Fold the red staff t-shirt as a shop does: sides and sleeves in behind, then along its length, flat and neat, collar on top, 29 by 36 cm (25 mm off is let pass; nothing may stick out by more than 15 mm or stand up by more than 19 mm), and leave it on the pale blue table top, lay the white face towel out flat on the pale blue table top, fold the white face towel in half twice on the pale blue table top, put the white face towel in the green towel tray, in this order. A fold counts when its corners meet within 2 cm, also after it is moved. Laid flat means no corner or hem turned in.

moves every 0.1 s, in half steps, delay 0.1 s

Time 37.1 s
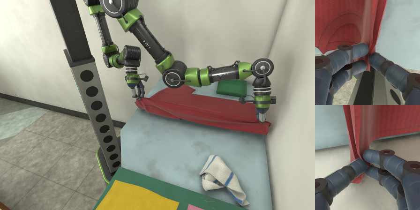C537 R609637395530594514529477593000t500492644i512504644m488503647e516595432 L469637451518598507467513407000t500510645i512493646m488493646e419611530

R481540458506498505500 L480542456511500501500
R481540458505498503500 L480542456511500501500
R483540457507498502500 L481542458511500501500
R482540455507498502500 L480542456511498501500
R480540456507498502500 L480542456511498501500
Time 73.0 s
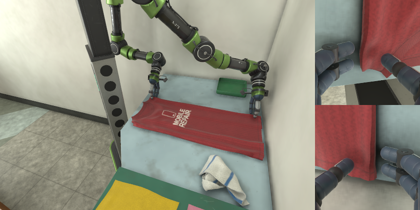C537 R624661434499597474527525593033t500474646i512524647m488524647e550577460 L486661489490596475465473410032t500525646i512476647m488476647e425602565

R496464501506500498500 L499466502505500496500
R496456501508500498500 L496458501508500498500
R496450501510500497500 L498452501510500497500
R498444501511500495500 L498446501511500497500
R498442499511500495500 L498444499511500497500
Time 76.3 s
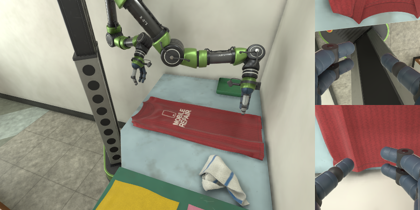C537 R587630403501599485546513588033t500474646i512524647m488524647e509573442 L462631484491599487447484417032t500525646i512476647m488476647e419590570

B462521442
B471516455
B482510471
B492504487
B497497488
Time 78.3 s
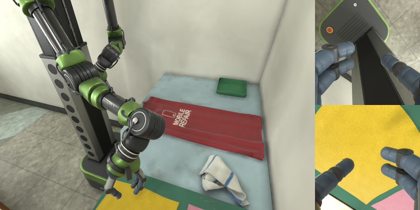C537 R471631317492599487588513546033t500474646i512524647m488524647e429572392 L414631455486599494409484462032t500525646i512476647m488476647e427590550

hold
hold
hold
hold
hold
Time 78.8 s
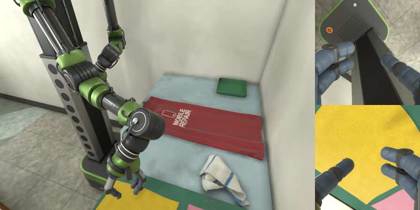C537 R470631316492599487588513546033t500474646i512524647m488524647e429573392 L414631454486599494409484462032t500525646i512476647m488476647e428590549

R501498504500498500500t500494500i500506500m500506500 L508502493495502497500t500506500i500494500m500494500
R504500505502494499500t500488500i500512500m500512500 L521506479491504492500t500512500i500488500m500488500
R509502510506488498500 L546514457481508485500
R517506514508482498500 L567518438474510476500
R522506516510480497500 L582520427469514472500
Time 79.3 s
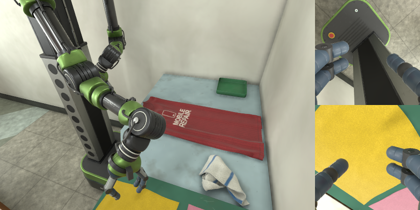C537 R471631317493599488587512548051t500465646i512533647m488533647e429573392 L417632451489599490408486465050t500535646i512467647m488467647e428590548

R525508520510478497500 L590518423465516469500
R525506522510476497500 L593514426467518466500
R528508523510474497500 L591512429468518464500
R528506525508474498500 L593508434470518463500
R528506525508476498500 L592504437472520463500
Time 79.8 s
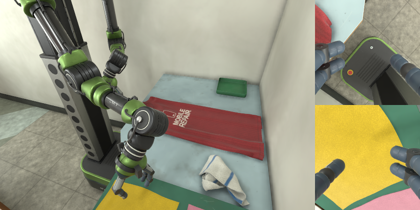C537 R477633321496600495578507562056t500463646i512536647m488536647e429573394 L436636434507594467403500477056t500537646i512464647m488464647e428591540

R527506527508476498500 L591500441474522464500
R527506527508474498500 L590498446474522464500
R528508529508474498500 L589496450476522461500
R530506529508474498500 L586494453478522461500
R528506531508474498500 L583492456480524460500
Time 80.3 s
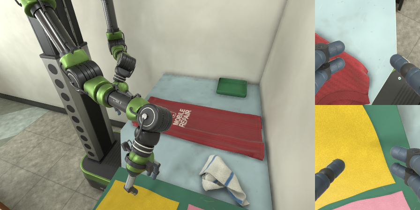C537 R483635326498600500565502576056t500463646i512536647m488536647e430574396 L456636421524582448403522491056t500537646i512464647m488464647e430591533

R528506531506474498500 L582490459482526462500
R529506533506474498500 L579490464484526461500
R529506533506474498500 L578488466486526460500
R527506534506474498500 L573488472488526460500
R527506534506474498500 L569486473490526459500
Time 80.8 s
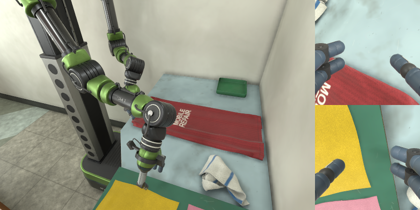C537 R489637332498600504550497587056t500463646i512536647m488536647e431574398 L473634411533566432412548503056t500537646i512464647m488464647e433591527

R527506536506474498500 L566486476490528459500
R527506536504474499500 L563488479492528461500
R527506536504474499500 L561488481494530460500
R527506536504474499500 L558490485495530462500
R526506536504474499500 L555490488497530461500
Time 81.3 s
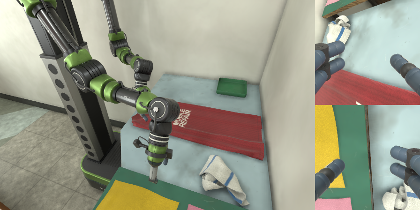C537 R495639339498600508532493594056t500463646i512536647m488536647e432575401 L487631405535551421431571515056t500537646i512464647m488464647e437590522

R526506536503474497500 L552492491499530461500
R526506538503474497500 L548492494501530460500
R524504539504474499500 L546494494501532462500
R524504539504474499500 L543496497502532464500
R524504539504474499500 L542496500504532463500
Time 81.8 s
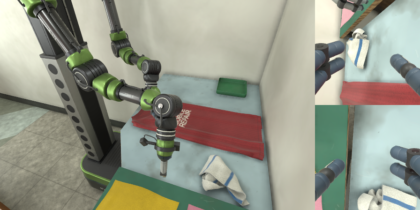C537 R501640346497599510514491599056t500463646i512536647m488536647e432576404 L498630402529540413459587527056t500537646i512464647m488464647e441589518

R524506539501474498500 L539500503505532463500
R524506539501474498500 L537500504505532463500
R523506541501474498500 L535502506508532464500
R522504539502476499500 L534504509509532466500
R522504539502476499500 L531508512510534465500
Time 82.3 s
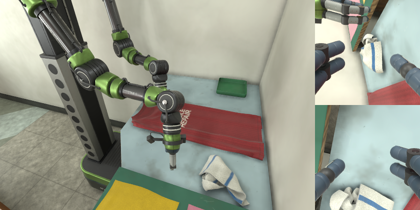C537 R506642354496599511495489599056t500463646i512536647m488536647e432577407 L507629402518537409490593536056t500537646i512464647m488464647e445588515

R522504539502476499500 L531508514510534465500
R523504541501474498500 L528510517513534467500
R521504542501474498500 L527510519513534467500
R521504542499474498500 L527512519514534469500
R519504542499476498500 L525512522515534468500
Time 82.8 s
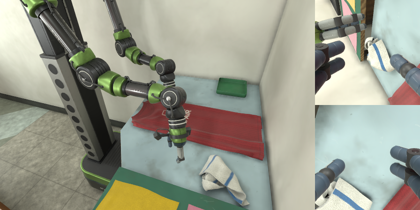C537 R512643362495599511477488596056t500463646i512536647m488536647e433577410 L513632405504542409523588541056t500537646i512464647m488464647e449586512

R519504542499476498500 L526514524515534468500
R518504540499476498500 L525516526518534470500
R518504540499476498500 L525516528518534470500
R519504542499476496500 L524518530519534471500
R519504542499476496500 L525520534519534471500
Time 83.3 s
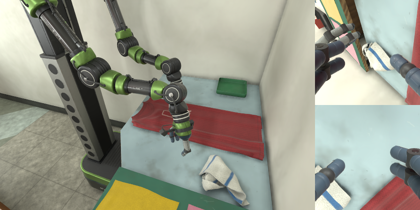C537 R516644370494599510460488591056t500463646i512536647m488536647e433578413 L518635409492552415552575541056t500537646i512464647m488464647e453585511

R517504543499476498500 L523518535519534471500
R517504543499476498500 L524518537521534473500
R515504543499476498500 L526518536521534473500
R515504543499478496500 L526518538523534472500
R515504542499478496500 L525520541524536474500
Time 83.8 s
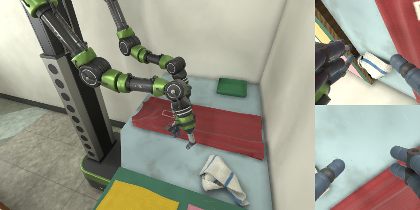C537 R520646379494599508444490582056t500463646i512536647m488536647e432579417 L524640417484566426575557534056t500537646i512464647m488464647e456584510

R515504543499478496500 L525518542524536474500
R515502543499476498500 L525516542524534474500
R515502543499478496500 L528516544524534476500
R515502542499478496500 L526516544526534475500
R513504542497478497500 L528514546526534475500
